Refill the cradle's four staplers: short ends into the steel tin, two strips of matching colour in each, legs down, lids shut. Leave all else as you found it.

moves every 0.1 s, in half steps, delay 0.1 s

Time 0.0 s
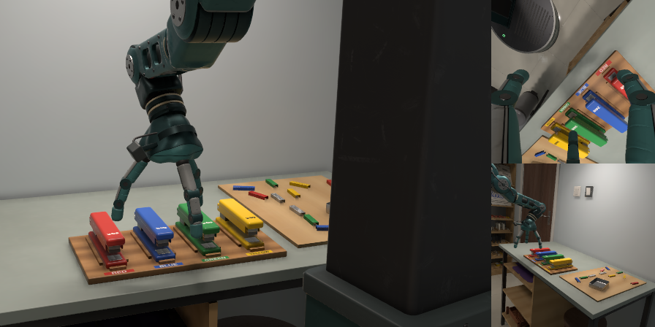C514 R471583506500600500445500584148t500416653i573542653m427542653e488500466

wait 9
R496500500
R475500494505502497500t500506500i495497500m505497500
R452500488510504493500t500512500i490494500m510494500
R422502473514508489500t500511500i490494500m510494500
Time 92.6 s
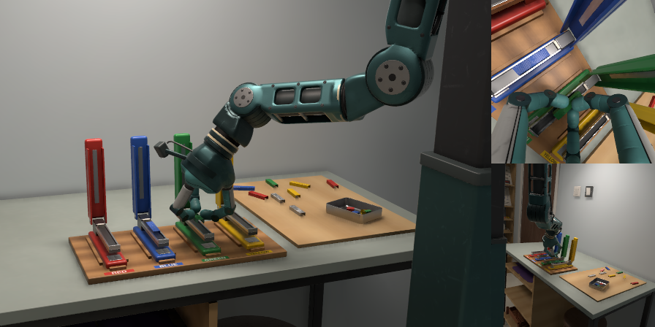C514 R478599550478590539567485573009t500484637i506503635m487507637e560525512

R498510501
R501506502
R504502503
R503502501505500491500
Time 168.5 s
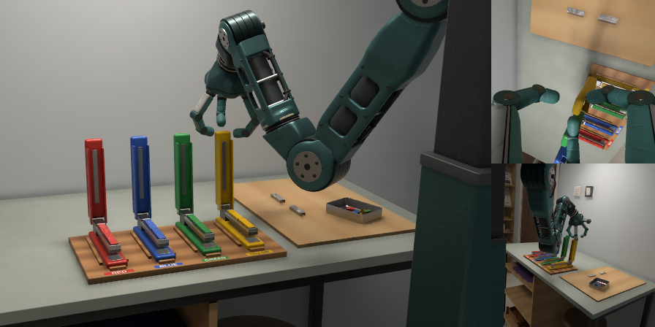C514 R489566580490597522513524404045t500469637i527515636m473515637e533566529

R515508462507508505500
R515498453509518509500
R513496449508528512500
R514498446506530513500
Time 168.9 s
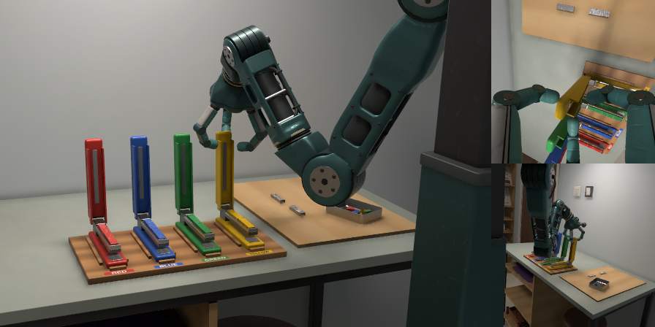C514 R492570573488595527506528404045t500469637i527515636m473515637e538570522

R516504446506526513500
R523516438512516512500
R530530430519506511500
R531546431522500509500
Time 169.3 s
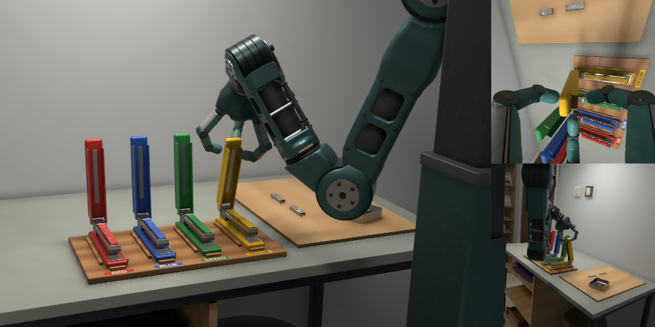C514 R495571561484592536486534407045t500469637i527515636m473515637e544573513

R528562439521498507500
R521576452520500508500
R517580463518500509500
R511574472515500508500
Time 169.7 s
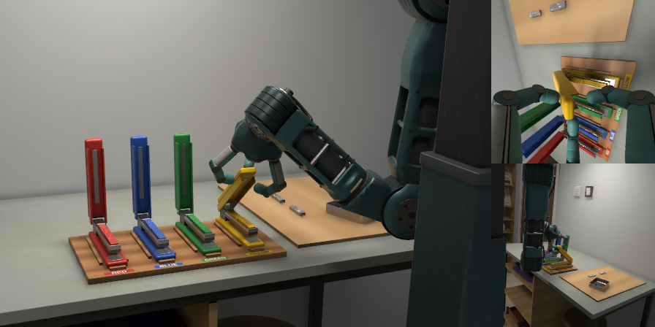C514 R501583548478583551483548414045t500469637i527515636m473515637e567577507

R507562483514500506500
R503548492512500505500
R503536492506500504500
R508522480
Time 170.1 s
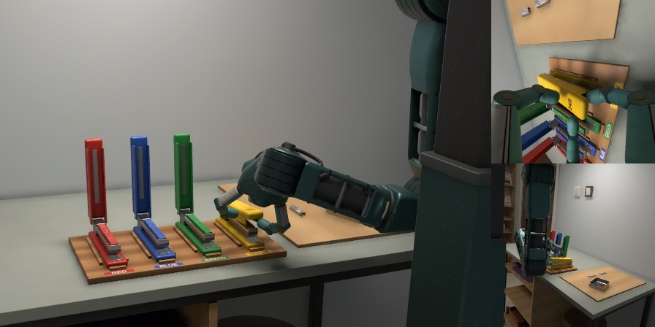C514 R503596544474575561480557420045t500469637i527515636m473515637e577577508

R512508470500500500500
R509500478
R505500491500500500500
hold
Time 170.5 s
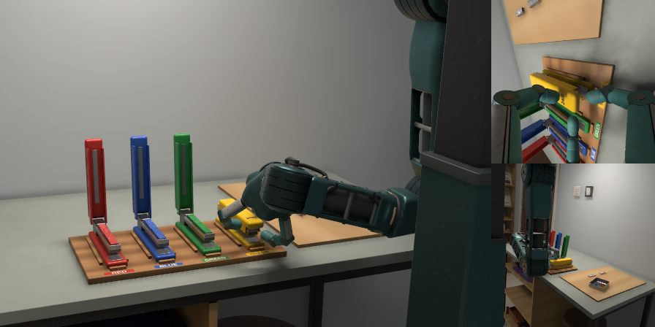C514 R504599540473574562480558421045t500469637i527516636m473515637e578577510

hold
hold
R496476495495502503500
R489450492490504507500
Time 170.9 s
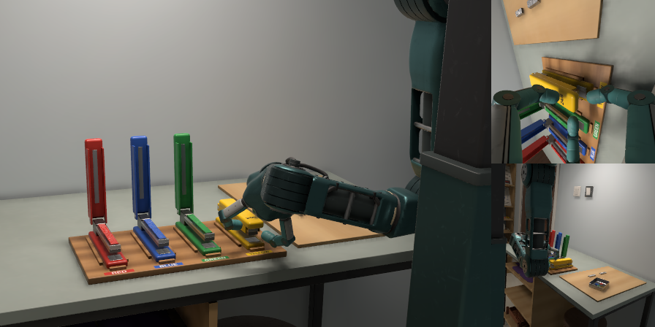C514 R505599540473574561479558421045t500469637i527516636m473515637e579577510

R473430504483508511500
R457422521475510512500
R441422540476510510500
R434428552480508505500
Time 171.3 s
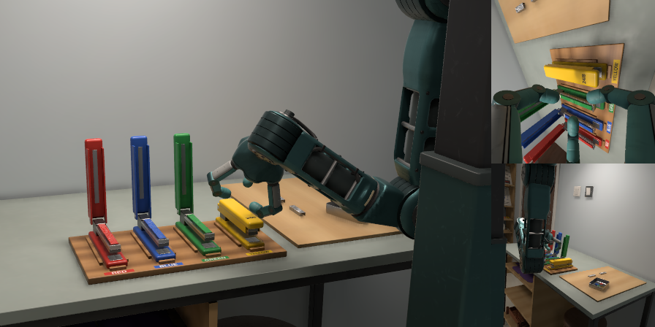C514 R498584541471581551471543415045t500469637i527516636m473515637e569577507

R434432561482504500500
R438434566485498496500
R439440567487488491500
R443448566489480486500
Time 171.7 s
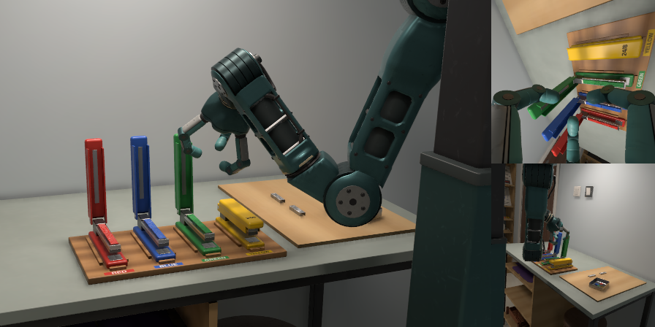C514 R484570554472587540470532410045t500469637i527516636m473515637e543573509

R450460558491476482500
R458476547492474479500
R466488539493472477500
R473494535495472476500
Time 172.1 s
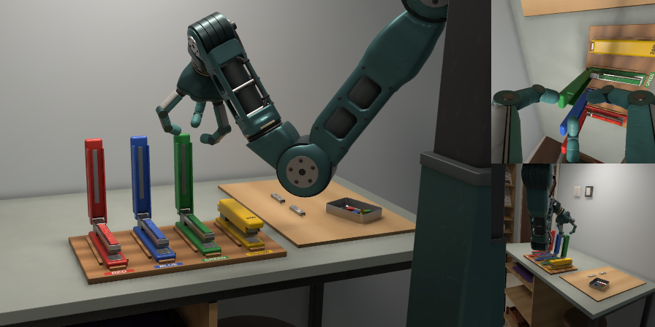C514 R474563566480594529492528404045t500469637i527516636m473515637e526565519

R479504530497476479500
R483514524497480484500
R491534509497486490500
R500548496
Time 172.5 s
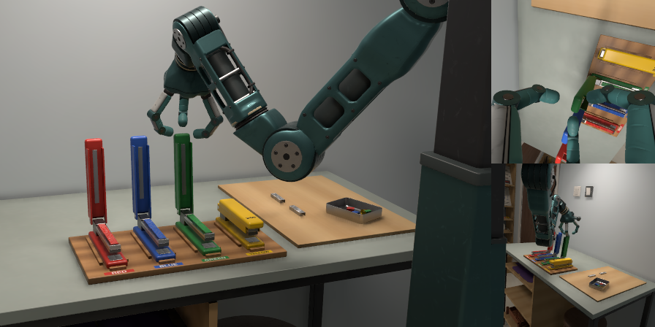C514 R470565572490597523512524404045t500469637i527516636m473515637e521560525

R510534475504502503500
R516510459508510507500
R516496450509520509500
R515496448508528512500
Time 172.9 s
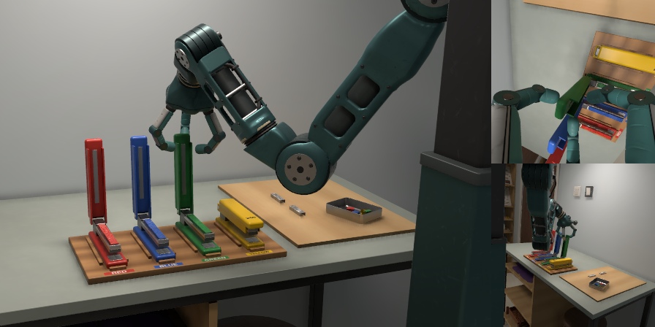C514 R472570566488596526508527404045t500469637i527516636m473515637e526564521

R515498448507528514500
R516504446507524514500
R522516436512516512500
R529530428518506509500
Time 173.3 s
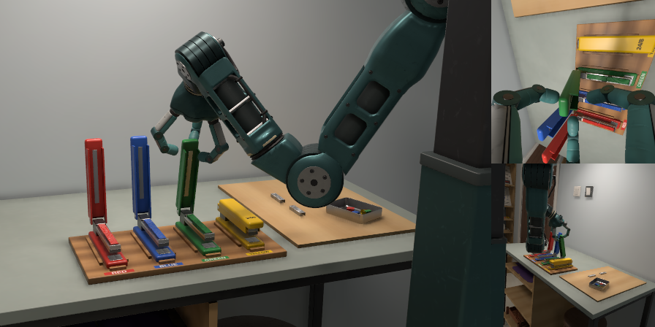C514 R475570554484592535487533407045t500469637i527516636m473515637e529567513

R531548431521500507500
R527564442521500507500
R522574454520500508500
R517578463520500508500
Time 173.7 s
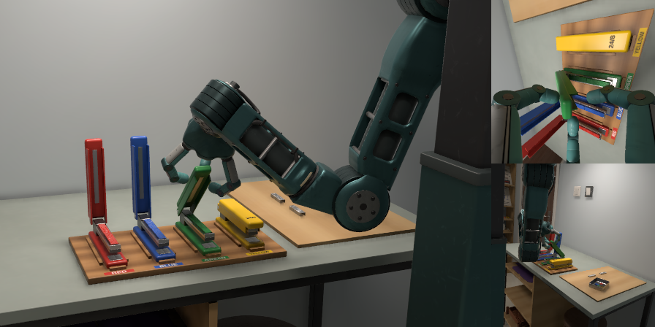C514 R481581541479584549483547413045t500469637i527516636m473515637e544574504

R511572472517500507500
R506562484514500506500
R503550492509500505500
R503538492506500504500
